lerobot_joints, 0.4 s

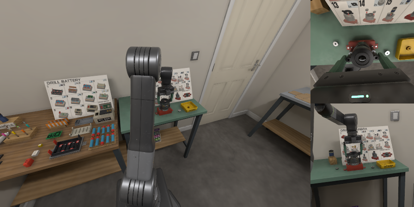R joints 22 35 70 0 75 -27, 535 -266 963, 0 0 -100, 9 -100 0, 96. Torso joints 370. Base. Camera -84 -23 1427, 78 -21 -59, -26 -97 0
{"j1.pos": 22.3, "j2.pos": 35.0, "j3.pos": 70.4, "j4.pos": 0.0, "j5.pos": 74.6, "j6.pos": -27.4, "grip.pos": 88, "t1.pos": 370.0, "forward.pos": 0.0, "left.pos": 0.0, "turn_left.pos": 0.0}

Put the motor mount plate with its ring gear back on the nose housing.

{"j1.pos": 22.2, "j2.pos": 35.0, "j3.pos": 70.7, "j4.pos": 0.0, "j5.pos": 74.1, "j6.pos": -23.1, "grip.pos": 78, "t1.pos": 370.0, "forward.pos": 0.0, "left.pos": 0.0, "turn_left.pos": 0.0}
